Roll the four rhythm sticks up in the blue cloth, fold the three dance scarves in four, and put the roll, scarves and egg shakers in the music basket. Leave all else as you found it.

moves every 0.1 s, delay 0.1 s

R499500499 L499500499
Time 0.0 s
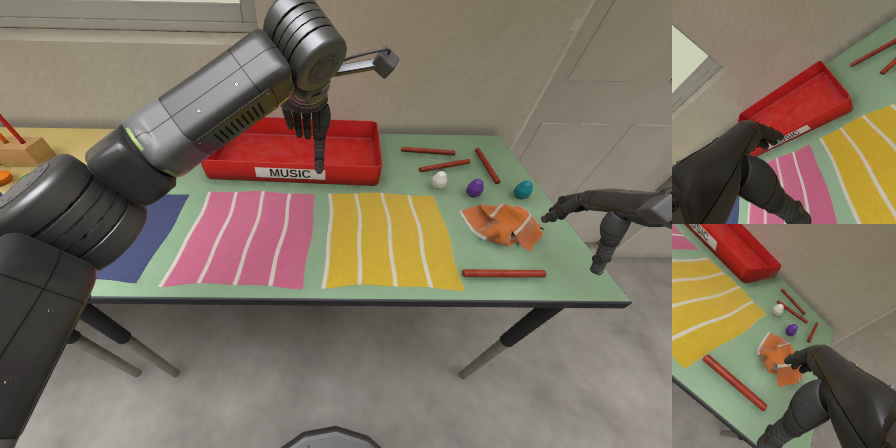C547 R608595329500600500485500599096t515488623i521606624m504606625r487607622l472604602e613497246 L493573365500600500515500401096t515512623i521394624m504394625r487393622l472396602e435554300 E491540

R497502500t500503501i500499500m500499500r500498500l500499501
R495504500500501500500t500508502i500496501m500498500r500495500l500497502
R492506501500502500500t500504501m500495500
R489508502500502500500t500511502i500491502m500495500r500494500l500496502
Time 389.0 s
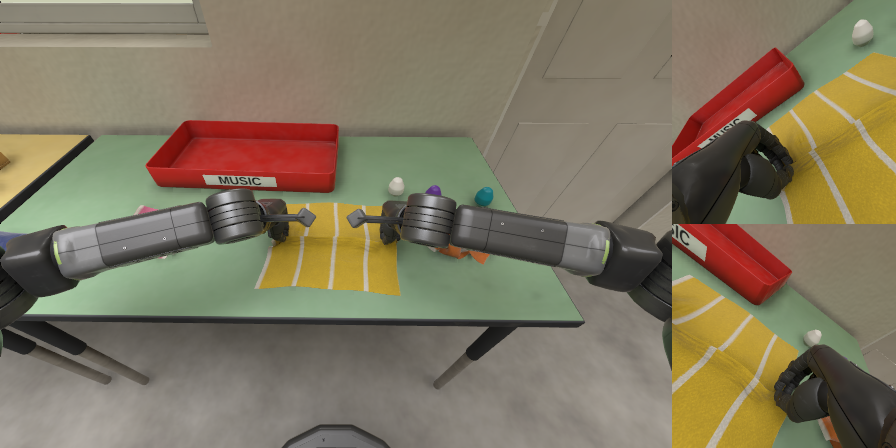C547 R529621349495600508503492600000t516542622i521555625m504556624r487551622l473553610e605572292 L471621351505600507498508400000t516457622i520444625m504445624r487447621l472445609e395573289 E500540

R500478500503500500500 L500478500503500500500l500501500
R501476503505500500500e502488501 L499476503505500500500i500507498
R500474506507500500500e501487501 L499474506507500500500t500494498r500501500e498488501
R500472509508500500500 L499472509508500500500
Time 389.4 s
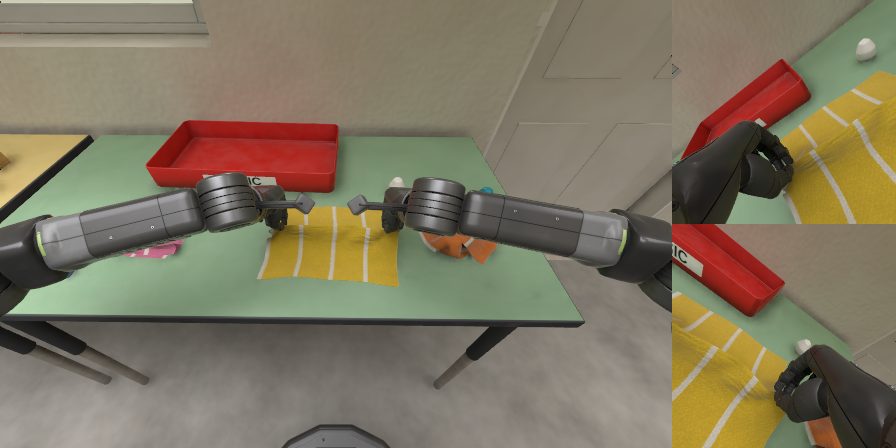C547 R529610351495599514502486599000t516542622i521555625m504556624r487551622l473553610e606566293 L471610353505599514498514401000t516457622i521444625m504445624r487447621l472446609e394568290 E500540

R501472511508500500500 L499472510508500499500t500493498m500501500
R501474512508500499500 L499474512508500499500
R501476513508501499500 L500476513508500500500l501501500
R500478515508500500500 L500478515508499500500t500492497i499508498m500501500r500501500
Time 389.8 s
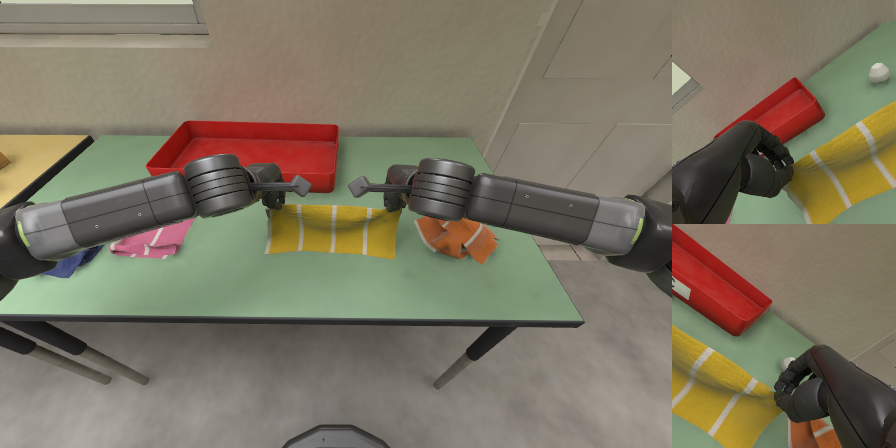C547 R529600356496597524502476597000t516542622i521555625m504556624r487551622l473553610e606564293 L470601357506597523498523403000t516456622i521444625m504446624r487448621l472446609e394566290 E500540

R500480517507500500500 L500480517508499500500
R500480519508500500500 L500481519508500500500l500501500
R500482520508500500500e496492503 L501482520508501500500m500502499r500501500e504493504
R500485520507500500500 L501484521507500499500
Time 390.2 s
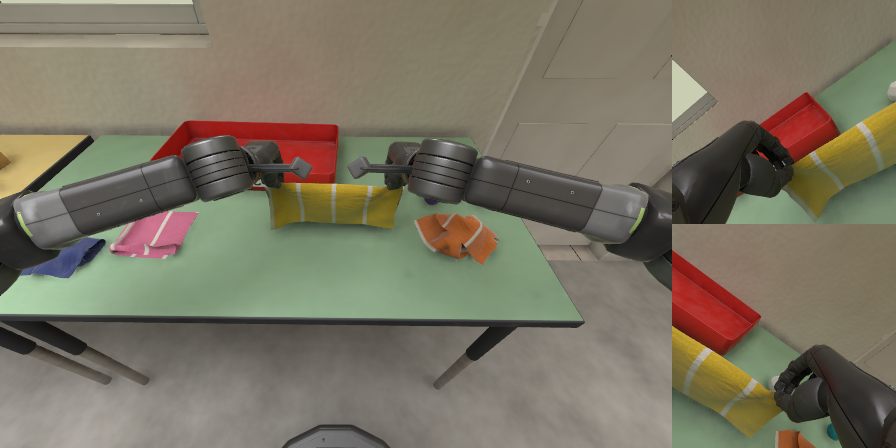C547 R529591365496594535503465594000t515542622i520554625m504556624r487551622l473553610e605561294 L470591366506594535498535406000t516457622i521445626m504446624r487449621l473447609e396563292 E500540

R501487519506500500500 L500487519506500499500t501491497i500508497
R500491515505500500500 L500491515505500500500
R500493511504500500500t501506498i500494498m500499500 L500493511504500500500
R500497505t500495503i501498501m500500502r500496500l500496500 Ll500501500
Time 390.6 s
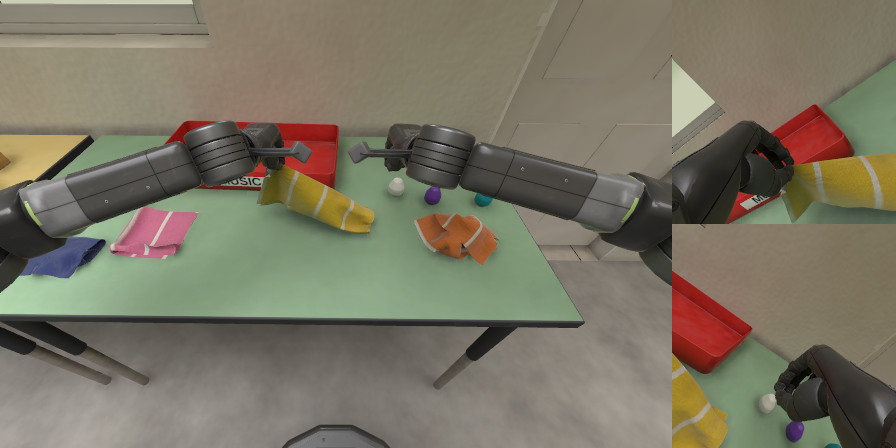C547 R529587371496591541503459591000t515545622i520554625m504555624r487551622l473553610e603560295 L471587373506591541498541409000t516456623i522445626m504446624r487450621l473447609e397562293 E500540

Rt500497503i500497501m500498502r500499500l500500499 L500499501r500501500
Rt500498502m500497501l500501500
Ri500496499m500499500l500502500
R500500499t501508498i500494498m500498499r500501500
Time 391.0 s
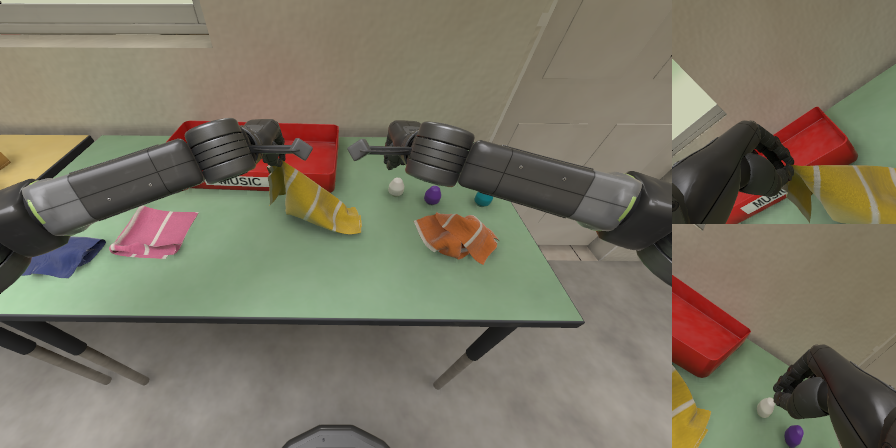C547 R529587372496591542503458591000t515541625i521552626m504552625r487550622l472552609e603560296 L470587374506591542498542409000t516456623i522445626m504446624r487450621l472448609e397562293 E500540

Rt502513495i499491496m500497498
Rt501510497i499494498m500498499
Rt501503499i499497499m500499500
hold
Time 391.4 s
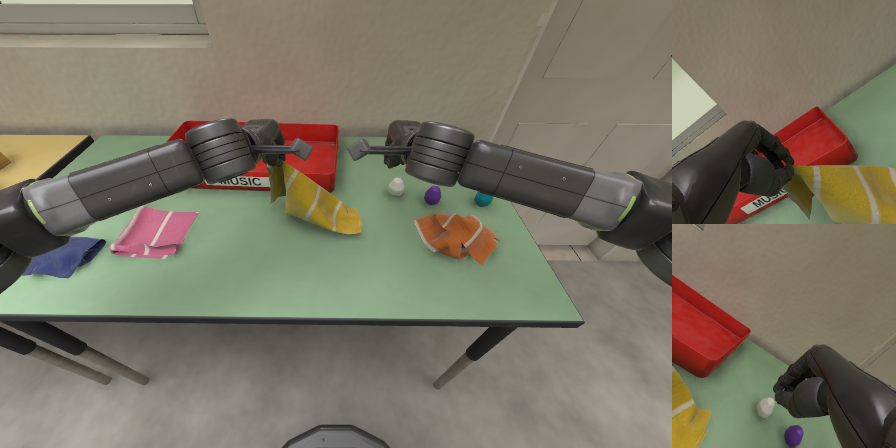C547 R529586372496591542503458591000t514543624i521552626m504552625r487551622l472553609e603560296 L471587374506591542498542409000t516456623i522445626m504446624r487451621l472448609e397562293 E500540

hold
Ri500497499
Rt501503499i500498499
L499500499
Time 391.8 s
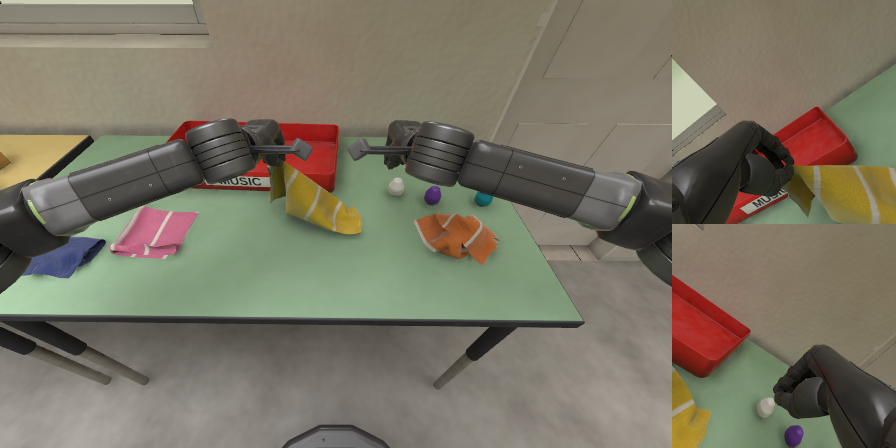C547 R529586372496591542503458591000t514542624i521551626m504551625r487551622l472553609e603560296 L471587374506591541498542409000t516456623i522445626m504446624r487451621l472448609e397562293 E500540

Ri500499499
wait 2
Ri501500500
hold
Rt501504498
Rt501503499i500501500
hold
Rt501504499
hold
R499501500498500500500t501502499i501506502m500501500r500502500l500502500
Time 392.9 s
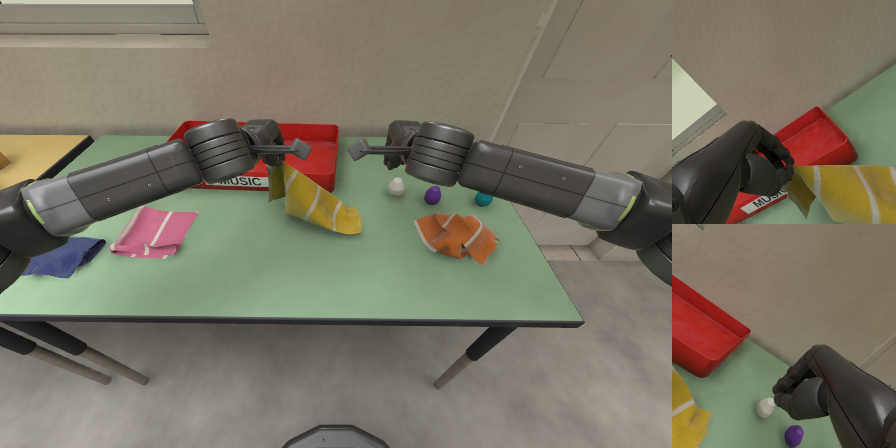C547 R529587372496591542503458591000t514541624i521549625m504551625r487551622l472553609e603560296 L470587374506591541498542409000t516456623i522445626m504446624r487451621l472448609e397562293 E500540

R498502501496499501500t501499499i501506501m500502500r500503500l500503500
R496504503495499501500t500492500i500506500m500508501r500508500l500507500
R494507503494499502500t500495501i500504500m500504501r500504500l500504500
R491510504493499502500t500492501i499508500m500508501r500508500l500506500
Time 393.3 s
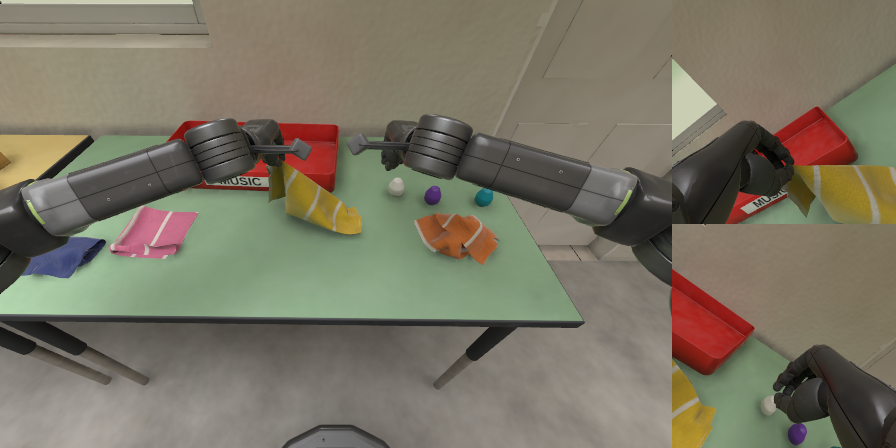C547 R528588373495593536502464593002t514537624i522554626m504555625r487556622l472557609e602559296 L470587374506591542498542409000t516456623i522445626m504446624r487451621l472448609e397562293 E500540

R489513504493499502500t501497500i500505500m500503500r500503500
R487516504493499501500t501493500i500508500m500508500r500508500l500507500
R486517504493499501500t500499500i500502500m500501500r500502500l500503500
R485518505492499502500t500495500i499505499m500506499r500506500l500507500
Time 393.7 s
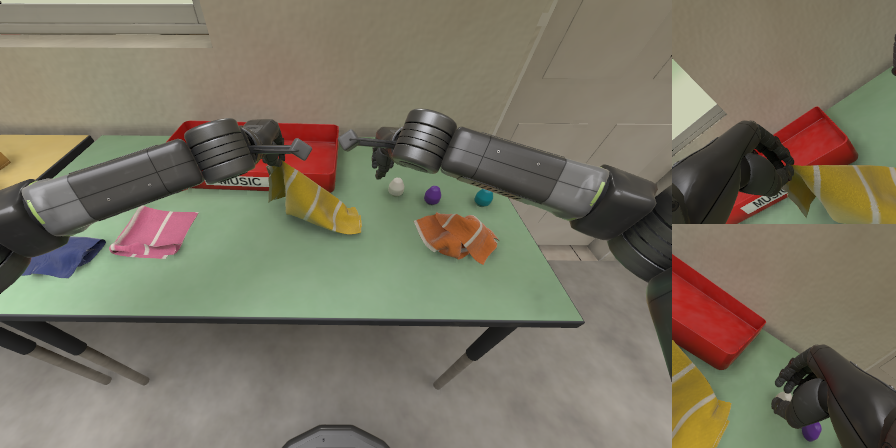C547 R523594375492596527502474596016t515531624i522562626m504562626r487562622l472563609e597561299 L470587374506591541498542409000t516456623i522445626m504446624r487451621l472448609e397562293 E500540

R483521505492499502500t500498500i499501499m500502499r500502500l500503500
R479525506491499501500t500493500i500507500m500508500r500507500l500508500e477505510
R476528506490499501500t500498500i500502500m500502500r500502500l500502500e472505511
R473531507489500501500t500493500i500507500m500507500r500507500l500507500
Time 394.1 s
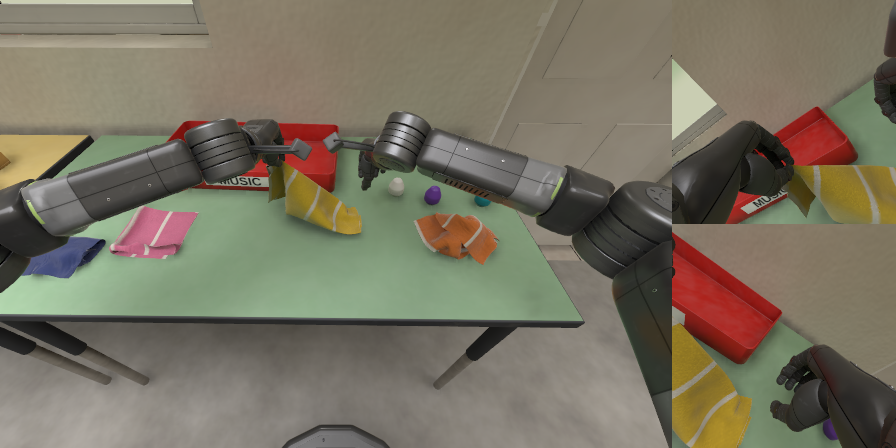C547 R514604377490599512500488599027t514526624i521568626m504568625r487568622l472571610e587564304 L470587374506591542498542409000t516456623i522445626m504446624r487451621l472448609e397562293 E500540

R475534505489500500500t501498500i500502500m500502500r500502500l500502500
R482531503492500500500t501493500i500508500m500507500r500507500l500507500
R490523501496500500500t500492500i500508500m500507500r500507500l500507500
R496516500i500507500
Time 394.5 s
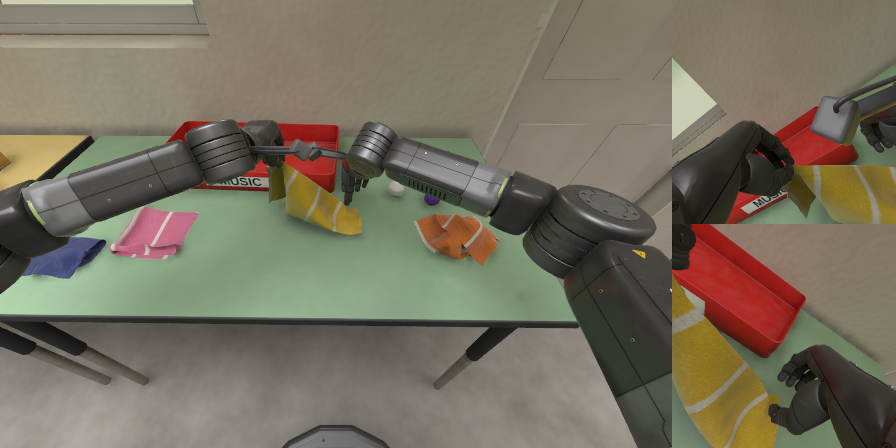C547 R507615379489599501500499600036t515522624i521573625m504573625r487573622l472575610e577567306 L470587374506591541498542409000t516456623i522445626m504446624r487451621l472448609e398563293 E500540

R498512499500500500500
R499508499
R500505499
hold
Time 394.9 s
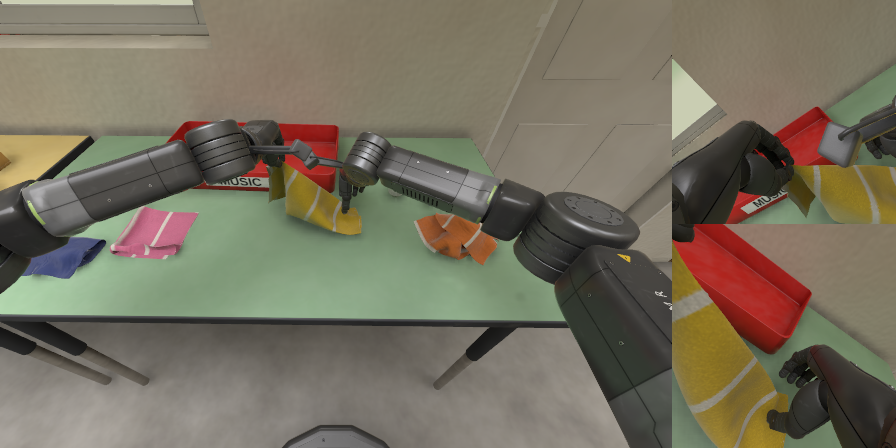C547 R506620379489599500500500600047t515516624i521578625m504577625r487578622l472580610e575570306 L470587374506591542498542409000t516456623i522445626m504446624r487451621l472448609e397563293 E500540

hold
R500501499
hold
hold
R500501499
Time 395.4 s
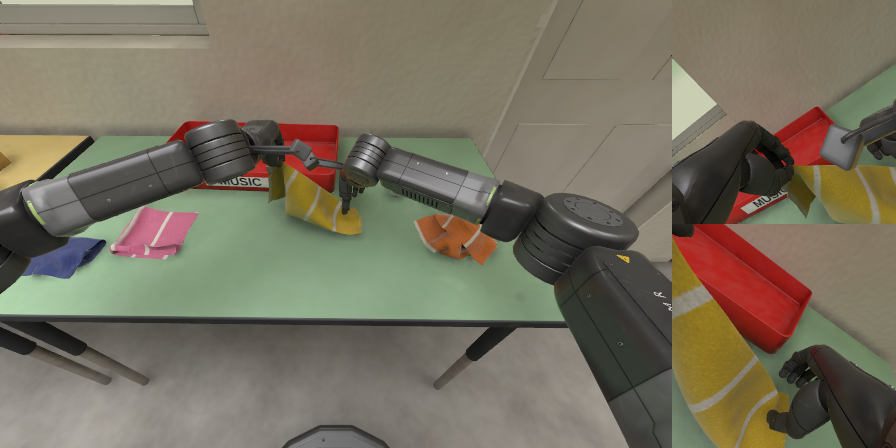C547 R506620379489599500500500600047t515516624i521578625m504577625r487578622l472580610e575571306 L470587374506591542498542409000t516456623i522445626m504446624r487451621l472448609e397563293 E500540

R500503499 L500501499
R500506499 L500502499
R500508499 L500503499
R500509498 L501504499
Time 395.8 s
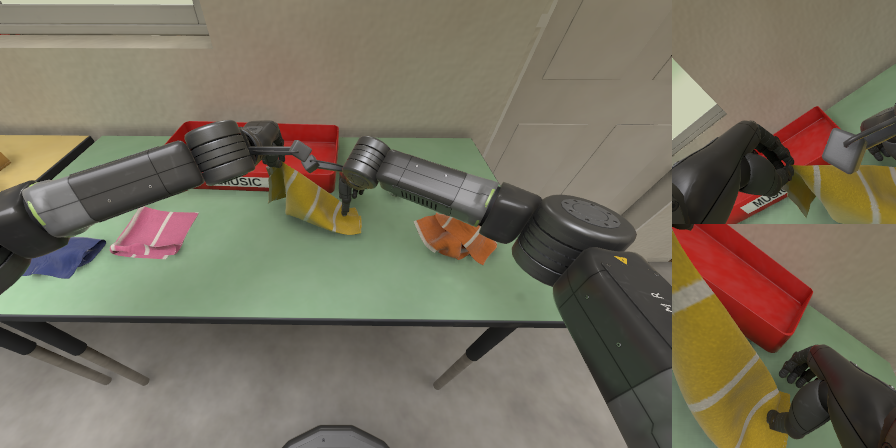C547 R506622379490599500500500600047t515516624i521578625m504577625r487578622l472580610e575571306 L470587374506591542498542409000t516456623i522445626m504446624r487451621l472448609e397563293 E500540

R500510498 L501504499
R500509499 L501503499
R500507499 L500502499
R500504499
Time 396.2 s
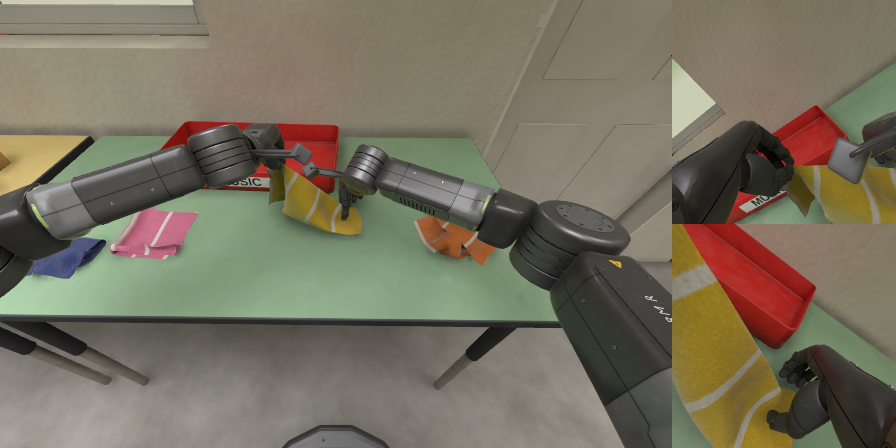C547 R506626378489599500500500600047t515516624i521578625m504577625r487578622l472580610e575574306 L470589374506591541498542409000t516456623i522445626m504446624r487451621l472448609e397564293 E500540

hold
hold
R500500499
hold
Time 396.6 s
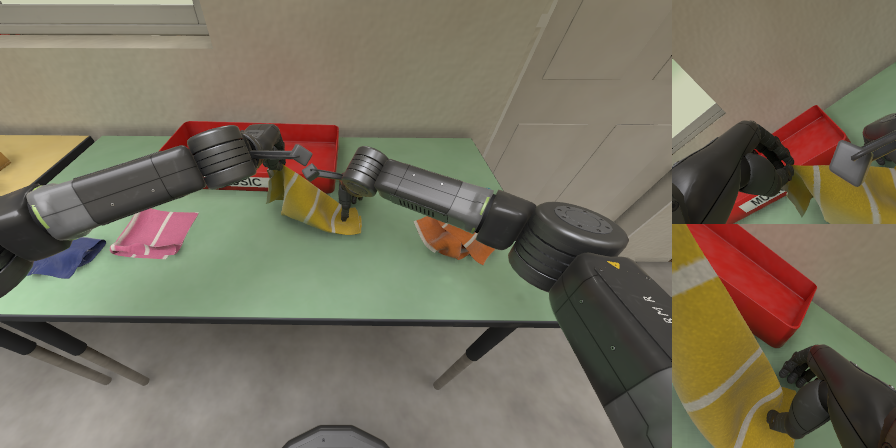C547 R506626378489599500500500600047t515516624i521578625m504577625r487578622l472580610e575574306 L470589374506591541498542409000t516456623i522445626m504446624r487451621l472448609e397564293 E500540

hold
Rt501503500i500499500r500496500l500496500
Rt501508500i500497500m500499500r500495500l500494500
R500500498t500501500i500499500m501500500r500497500l500497500
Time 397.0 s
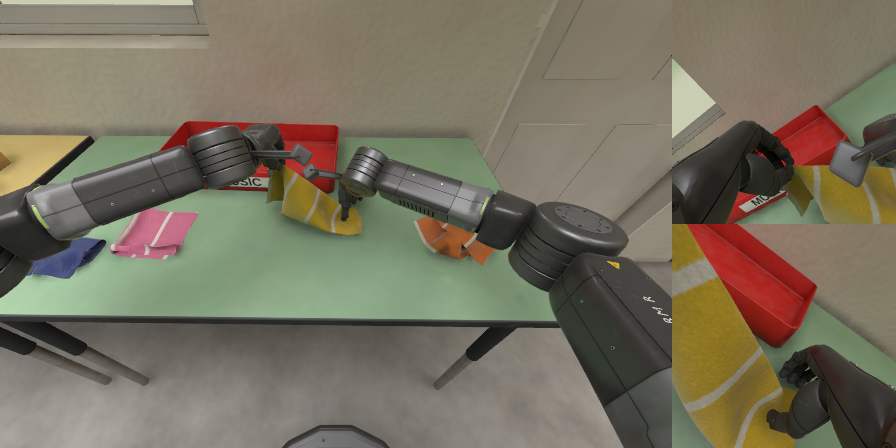C547 R506626378489599500500500600043t515519624i521577625m504577625r487575622l472577610e575574306 L470589374506591541498542409000t516456623i522445626m504446624r487451621l472448609e397564293 E500540

Rt500504500i500498500m500498500r500497500l501497500
Rt500499500i500498500r500501500l501501500
Rt500503500m500499500r500498500l500498500
Rt500506499i500496500m500499500r500498500l500498500
R500500498t500499500i500499500r500499500l500499500
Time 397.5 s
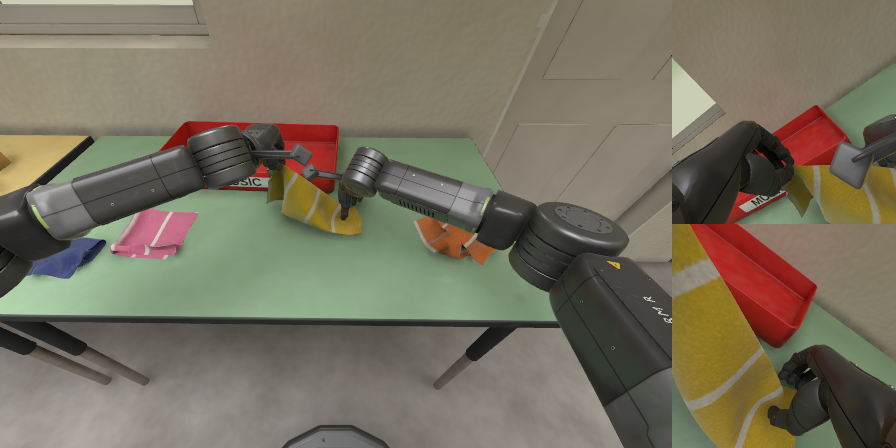C547 R506626378489599500500500600037t515522624i521574625m504576625r487572622l472574610e575574306 L470589374506591542498542409000t516456623i522445626m504446624r487451621l472448609e397564293 E500540

Rt500503500i500497500m500498500r500497500l500497500
Rt500497500i500499500m500497500r500501500l500501500
Rt500499500i500499500
Rt499500500i500499500m500497500r500501500l500501500
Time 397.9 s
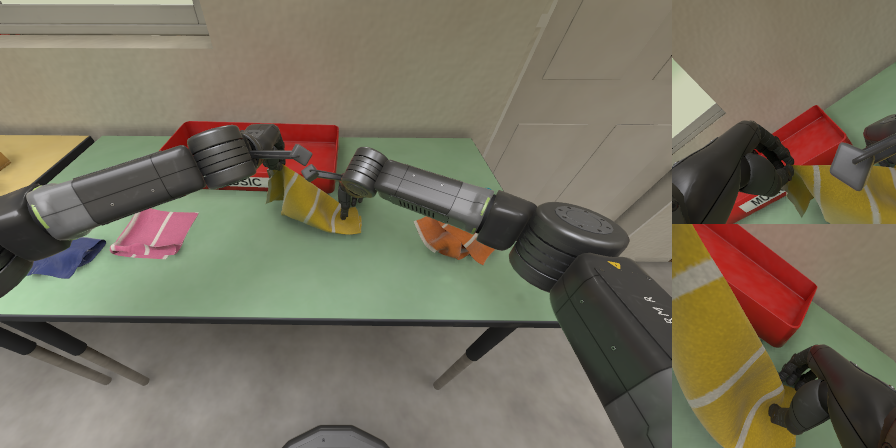C547 R506626378489599500500500600034t515523624i521571625m504573625r487571622l472573610e575574306 L470589374506591542498542409000t516456623i522445626m504446624r487451621l472448609e397564293 E500540

R501500499t500504500i500498500m500501500r500496500l500496500
R501500498t500501500m500499500r500497500l500499500
Rt500501500l500498500e501496501
R500501498t500505499i500497499m500497500r500496500l500496500
Rt500501500i500499500m500497500r500500499l500499500
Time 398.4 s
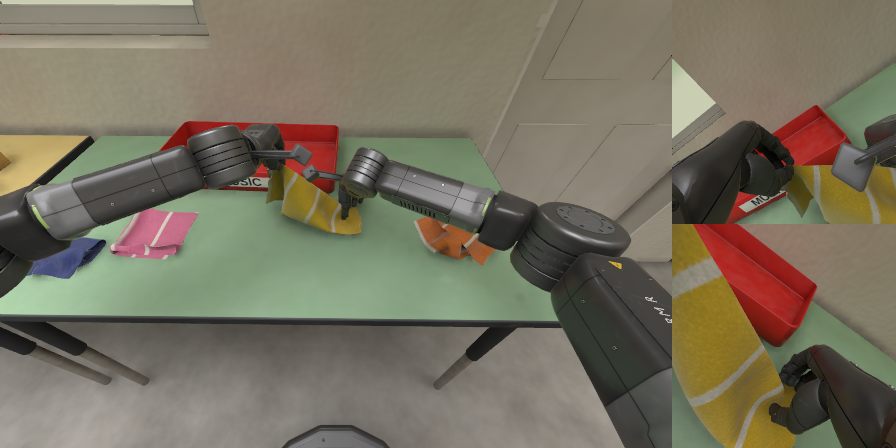C547 R506626377490599500500500600031t515524624i521569625m504572625r487569622l472572610e575573306 L470589374506591541498542409000t516456623i522445626m504446624r487451621l472448609e397564293 E500540

Rt500503500i500498500m500499500r500497500l500496499
Rt500498501i500501501m500499501r500502500l500502499
Rt500501500i500499500m500499500r500496500l500497500
Rt500506499i500497499m500498500l500497500
R500500498t500503500i500497500m500496500r500498500l500498500
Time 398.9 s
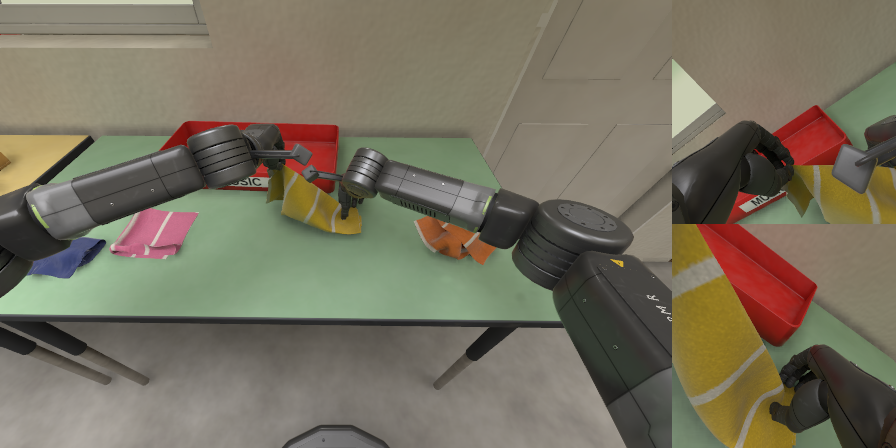C547 R506626377489599500500500600028t515526624i521568626m504569626r487567622l472569609e575573306 L470589374506591542498542409000t516456623i522445626m504446624r487451621l472448609e397564293 E500540

Rt500503500i500498500m500499500r500498500l500497500
Rt500499501m500498500r500501500l500502500
Rt500501500i500499500r500497500l500497500
Rt501505498i500497499m500498499r500497500l500497500
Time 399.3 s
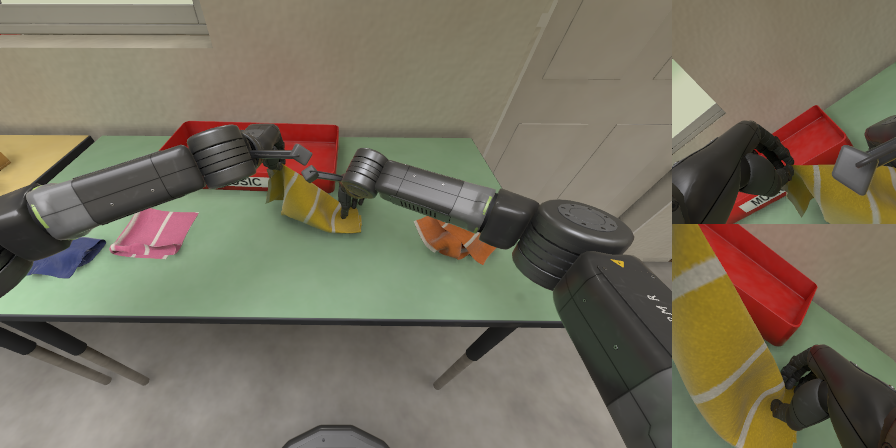C547 R506626377489599500500500600021t515530624i521565625m504567625r487564622l472566609e576573306 L470589374506591542498542409000t516456623i522445626m504446624r487451621l472448609e397564293 E500540

R501500498t500501500i501500500m500499500r500499500l500498500
Rt500504500i500498500m500499500r500498500l501498500
R500500498t499498501i500500501r500501500l501501500
Rt500499500r500498500l500498500
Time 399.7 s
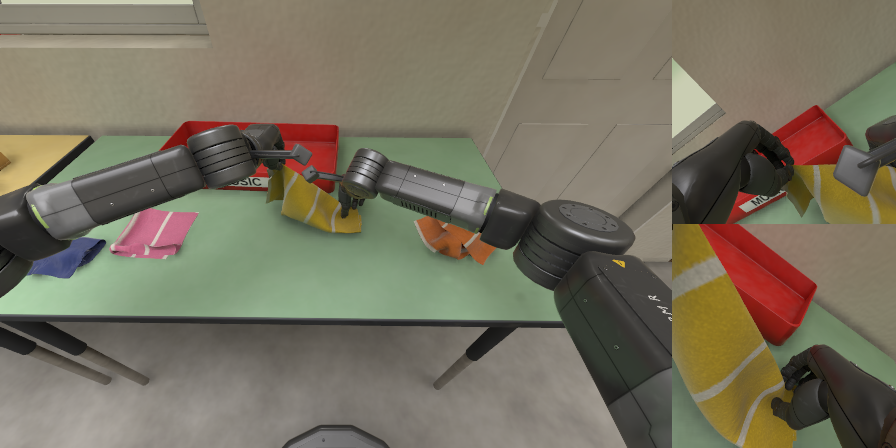C547 R506626377489599500500500600017t515532624i521564625m504565625r487562622l472563609e576573306 L470589374506591542498542409000t516456623i522445626m504446624r487451621l472448609e397564293 E500540

Rt500504499i500497499m500498500r500497500l500497500
Rt501507499m500497500
hold
Rt500504499i500498500r500499500
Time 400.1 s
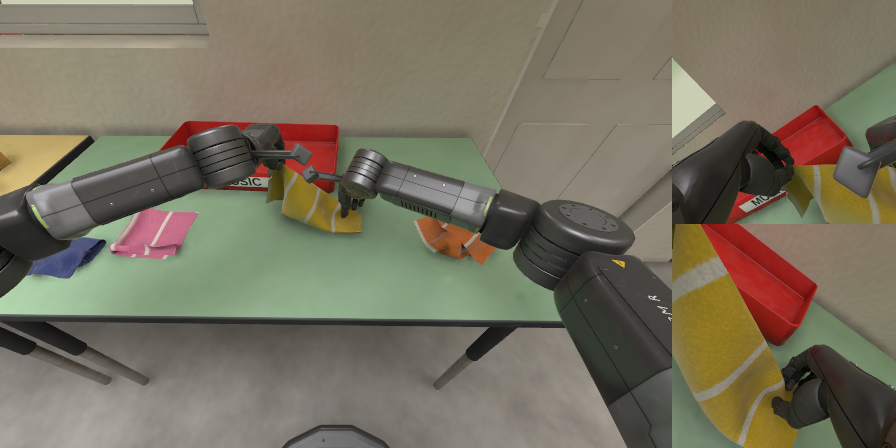C547 R506626376489599500500500600012t515535623i521561625m504564625r487559622l472561609e576573306 L470589374506591542498542409000t516456623i522445626m504446624r487451621l472448609e397564293 E500540

R501500498t500502499m500498499r500498500l500499500
Ri500498500
Rt500501500l500499500
Rl500499500
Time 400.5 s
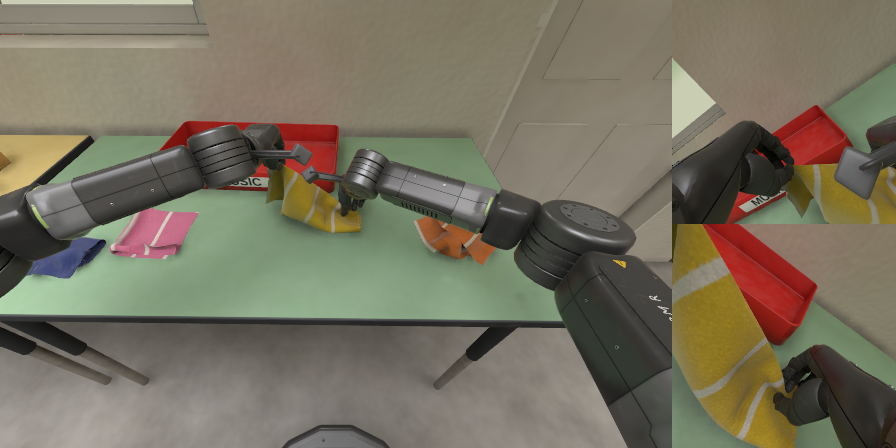C547 R506626376489599500500500600006t516539622i521559625m504561624r487557622l472560609e576573306 L470589374506591542498542409000t516456623i522445626m504446624r487451621l472448609e397564293 E500540

R500501498
Rt500501500i500499500
R500500498r500499500l500499500
hold
Rt500501500i500499500m500499501
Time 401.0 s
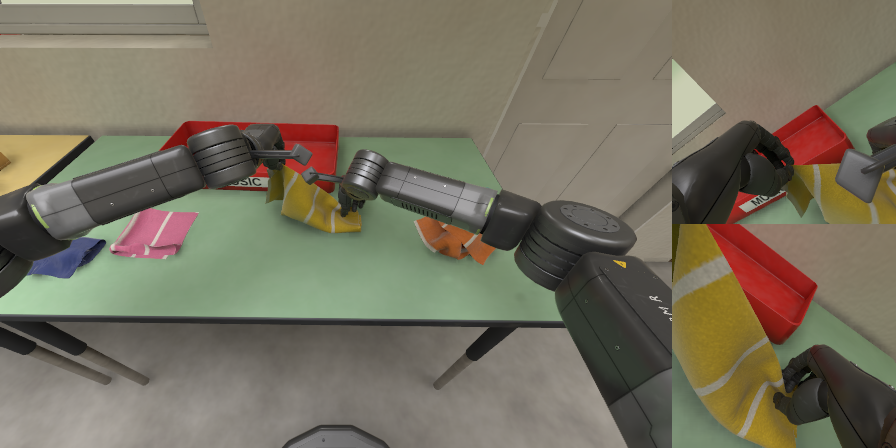C547 R506626376489599500500500600005t516539623i521559625m504561624r487556622l472558609e576573305 L470589374506591542498542409000t516456623i522445626m504446624r487451621l472448609e397564293 E500540

hold
Rt500502499i500498499m500498500
Rr500499500l500499500
hold
Rt500502500
Rt501505499i499497500m500498500r500499500
Rt501509497i499495499m500497499
hold
Rt501508497i500494498r500499500l500499500
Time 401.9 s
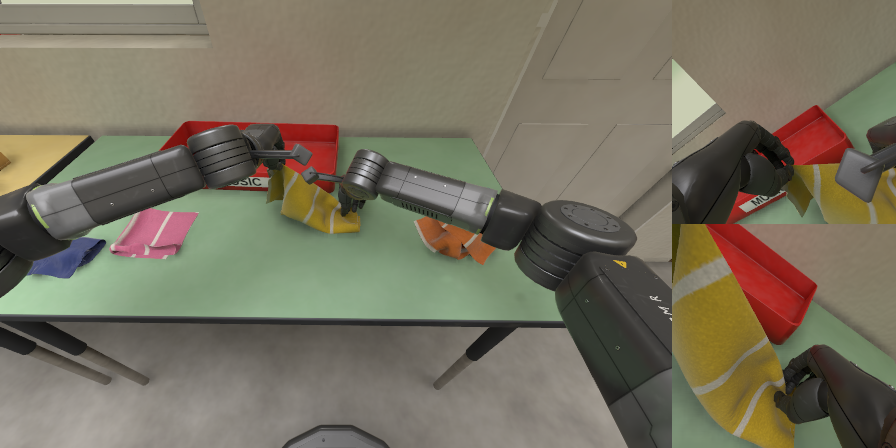C547 R506626376489599500500500600001t516542622i521558625m504558625r487555622l472557609e576573305 L470589374506591542498542409000t516456623i522445626m504446624r487451621l472448609e397564293 E500540

hold
hold
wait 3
R501499498
R501497498
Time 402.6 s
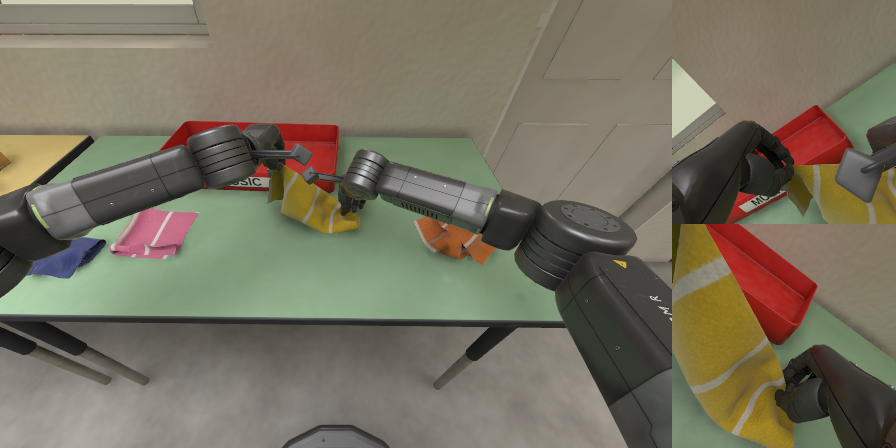C547 R506626376489599500500500600000t516544622i521558625m504557624r487554622l472556609e576573305 L470589374506591542498542409000t516456623i522445626m504446624r487451621l472448609e397564293 E500540

R502495498501500501500
R502493498502500501500
R504491498503501502500
R505488498504501502500
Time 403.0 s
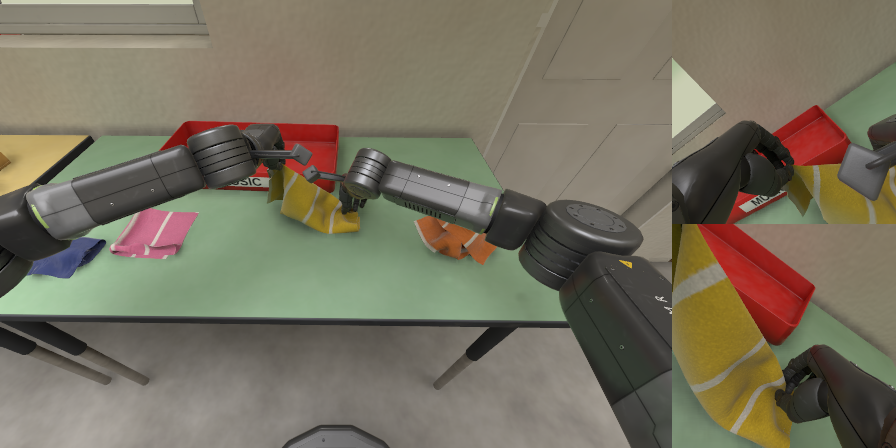C547 R506624375489599501500499600000t516544622i521558625m504557624r487554622l472556609e578573305 L470589374506591542498542409000t516456623i522445626m504446624r487451621l472448609e397564293 E500540

R509485498505500502500
R512483497506499502500
R516480497507500502500 L500499499
R517479496507500503500
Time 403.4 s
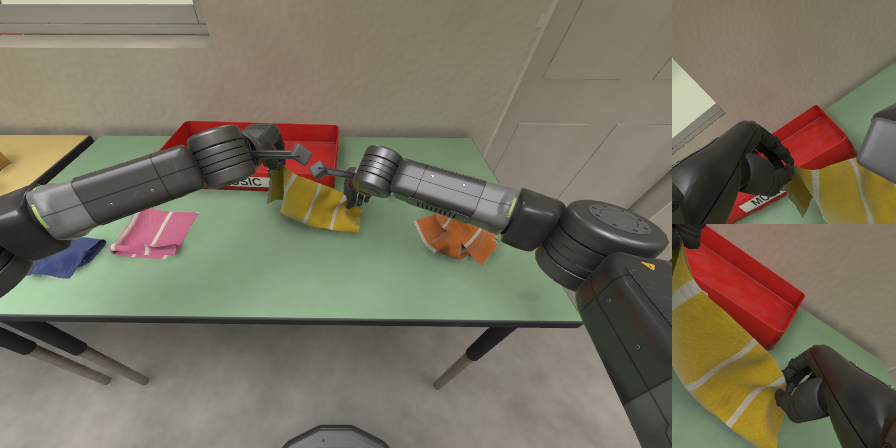C547 R510618375486599508501492600000t516544622i521558625m504557624r487554622l472556609e584571304 L470589374506591541498542409000t516456623i522445626m504446624r487451621l472448609e397564293 E500540

R516478497507500503500
R514478497507499502500e520492493 L500499499
R512477497507499502500e518491493
R511478496507499502500e516493493 L500498499
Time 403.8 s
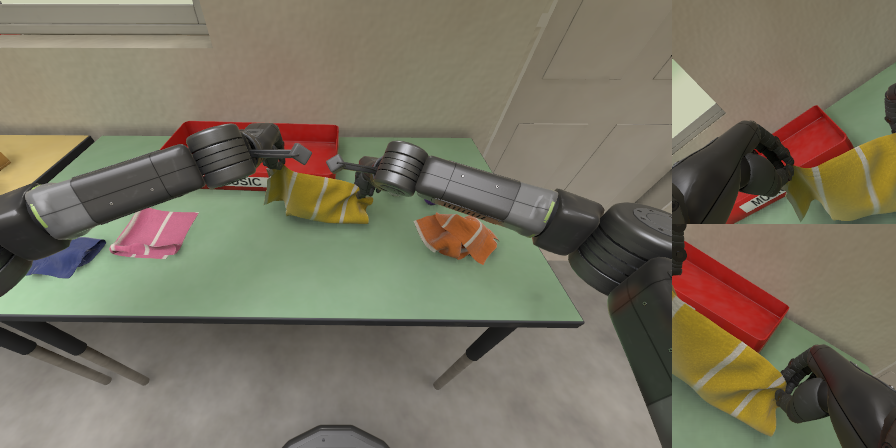C547 R516609374482597518501482598000t516544622i521558625m504557624r487554622l472556609e592569300 L470588374506591541498542409000t516456623i522445626m504446624r487451621l472448609e397563293 E500540

R510477496508500502500e515495492
R508477496508500502500e513495493 L501499499
R506476497508500501500 L501499499
R504477497508500500500 L500499499
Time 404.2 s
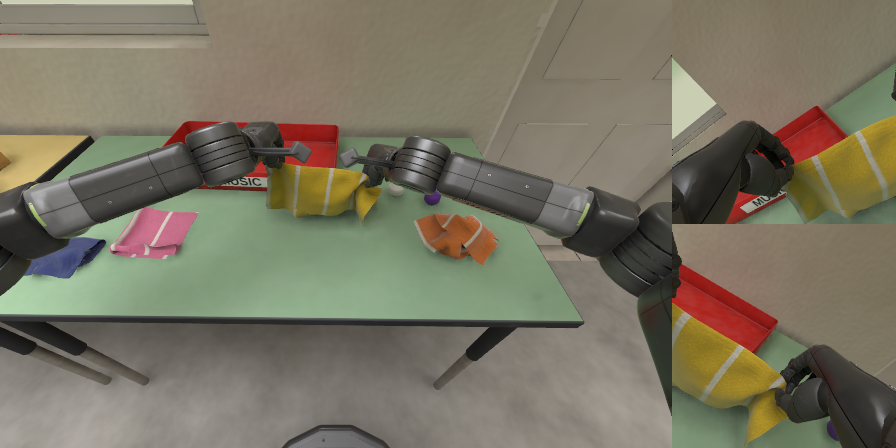C547 R520599374479593529501470596000t516544622i521558625m504557624r487554622l472556609e600566297 L470588374506591542498542409000t516456623i522445626m504446624r487451621l472448609e397563293 E500540

R502478497508501500500
R502480497507501500500 L500499499
R502484498505501500500
R501487498504500500500
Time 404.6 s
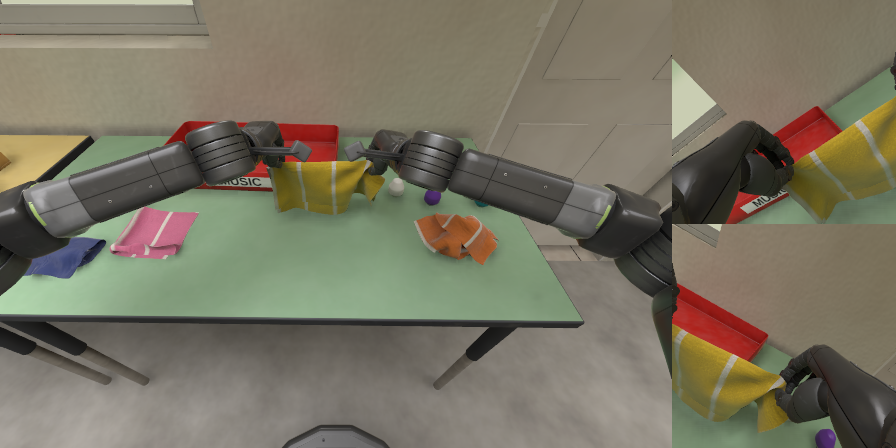C547 R521591373480590538502462592000t516544622i521558625m504557624r487554622l472556609e601565296 L470587374506591541498542409000t516456623i522445626m504446624r487451621l472448609e397563293 E500540

R500493498
hold
hold
hold
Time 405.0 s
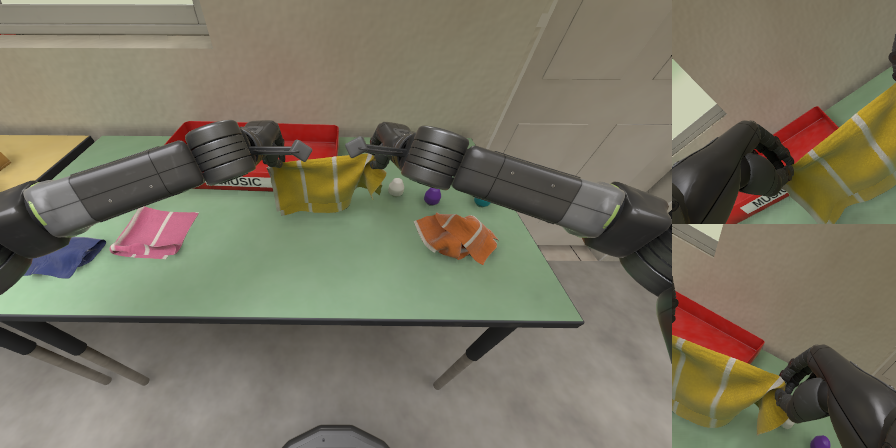C547 R521587373480589541502458591000t516544622i521558625m504557624r487554622l472556609e602564296 L470587374506591542498542409000t516456623i522445626m504446624r487451621l472448609e397563293 E500540

hold
R500500499
hold
hold
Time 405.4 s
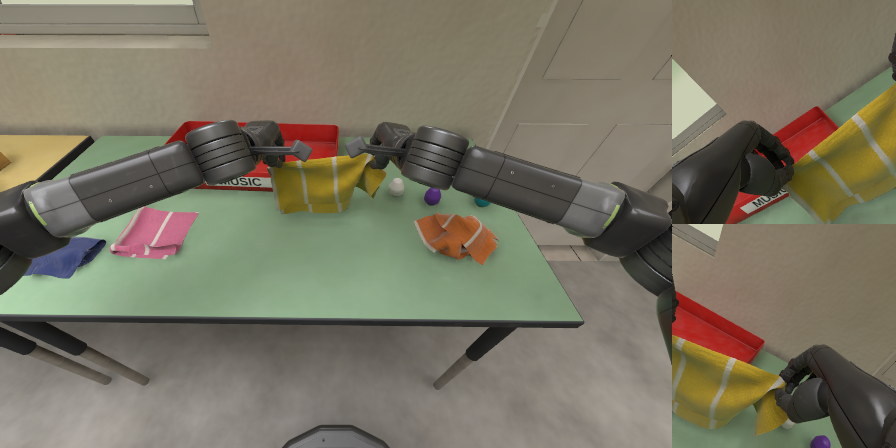C547 R521587373480589541502459591000t516544622i521558625m504557624r487554622l472556609e602564296 L470587374506591541498542409000t516456623i522445626m504446624r487451621l472448609e397563293 E500540

hold
hold
hold
hold
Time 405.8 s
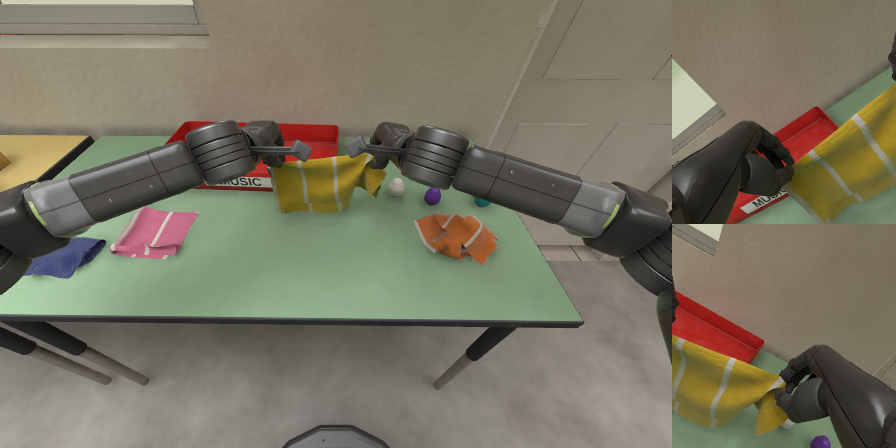C547 R521587373480589541502459591000t516544622i521558625m504557624r487554622l472556609e602564296 L470587374506591541498542409000t516456623i522445626m504446624r487451621l472448609e397563293 E500540

hold
hold
hold
hold
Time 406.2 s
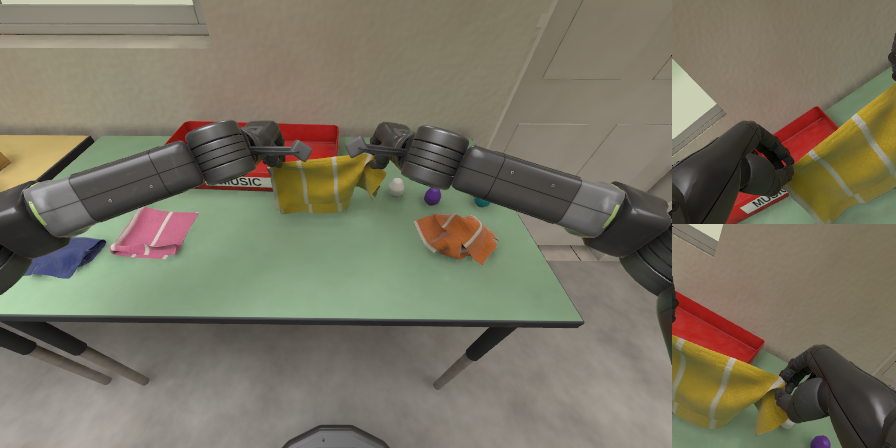C547 R521587373480589541502459591000t516544622i521558625m504557624r487554622l472556609e602564296 L470587374506591541498542409000t516456623i522445626m504446624r487451621l472448609e397563293 E500540

hold
hold
hold
hold
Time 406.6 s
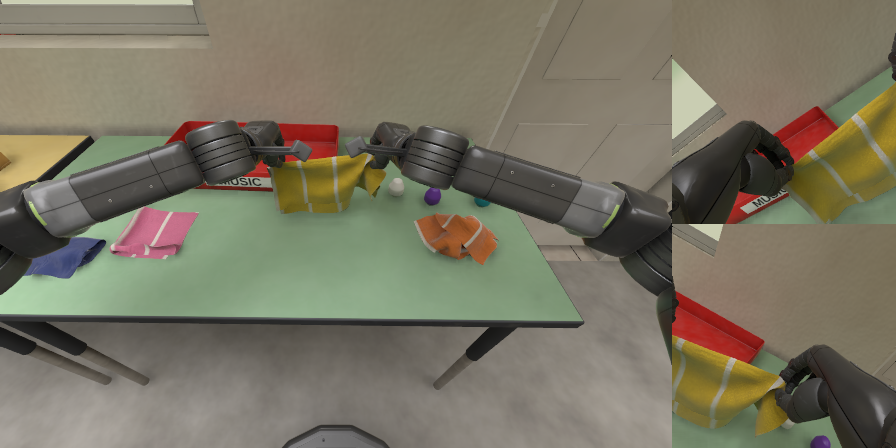C547 R521587373480589541502459591000t516544622i521558625m504557624r487554622l472556609e602564296 L470587374506591541498542409000t516456623i522445626m504446624r487451621l472448609e397563293 E500540

hold
hold
R500500499498501500500
R500500499494501499500
R499499500491500498500e495488505
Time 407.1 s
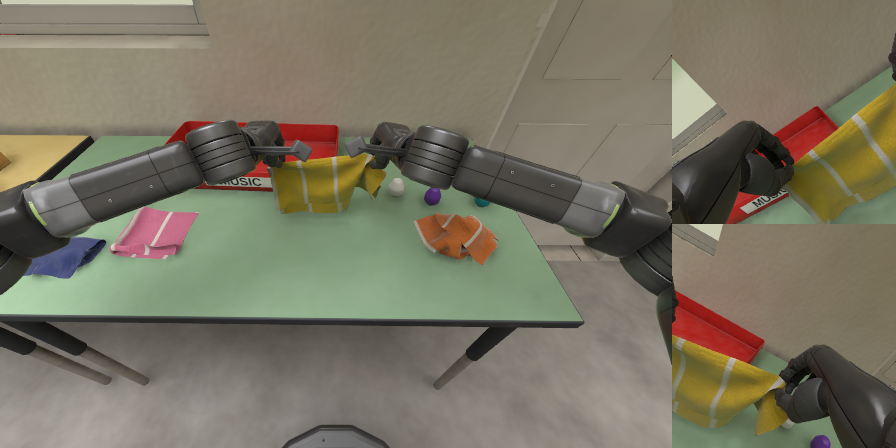C547 R521587373480589540502459591000t516544622i521558625m504557624r487554622l472556609e601564296 L470587374506591541498542409000t516456623i522445626m504446624r487451621l472448609e397563293 E500540

R499499500489499498500
R500500500488500498500
R500500500487500498500
R500500500486500498500
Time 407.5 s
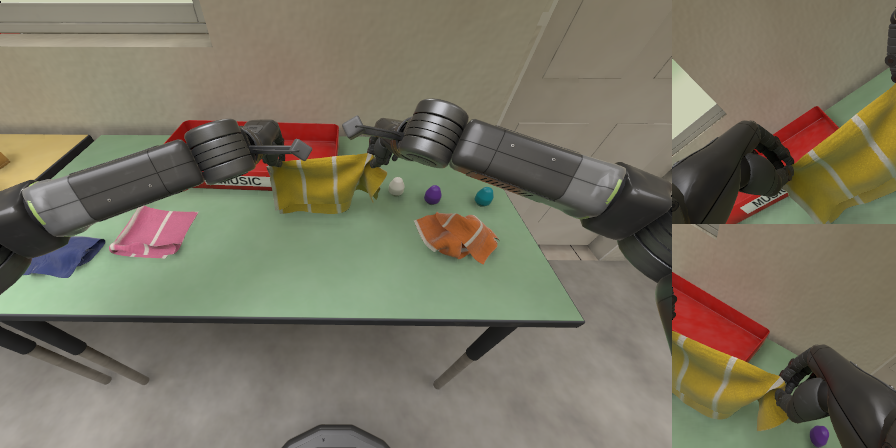C547 R521587373482595527502473596000t516544622i521558625m504557624r487554622l472556609e599560298 L470587374506591541498542409000t516456623i522445626m504446624r487451621l472448609e397563293 E500540

R500500501486500497500
R499500501488500496500 L500500499
R499500500491500494500
R499500499495501490500
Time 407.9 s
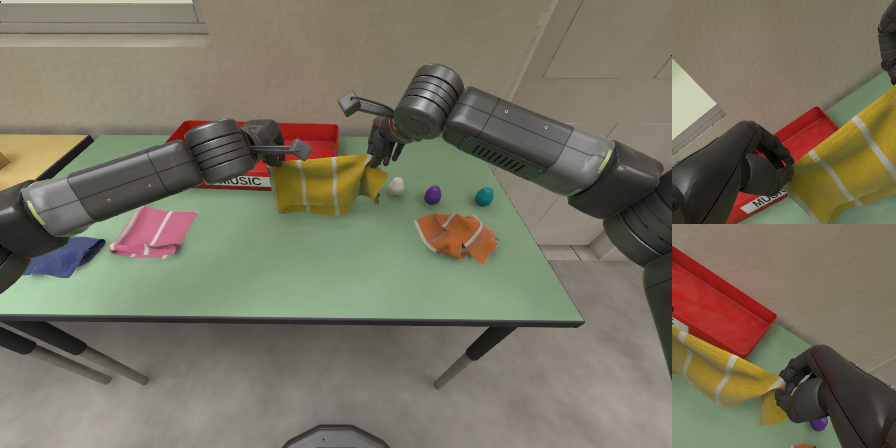C547 R521588373487599507501493600000t516544622i521558625m504557624r487554622l472556609e592555302 L470587374506591542498542409000t516456623i522445626m504446624r487451621l472448609e397563293 E500540

R498500499497501487500
R498501499499500486500
R498501500499500486500e481487506
R498502499499500486500
